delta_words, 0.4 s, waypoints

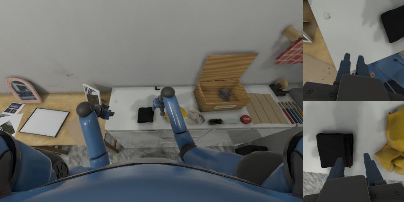R 41 730 392, -22 97 9, 97 20 15, 45. L -263 673 330, 16 91 37, 86 5 -51, 17. Base. Head 0 58. Camera 832, 0 85 53, 100 0 0

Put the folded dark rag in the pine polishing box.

R left 36 down 42 near 6 tipnear 7 cw 6 L right 0 B500500500
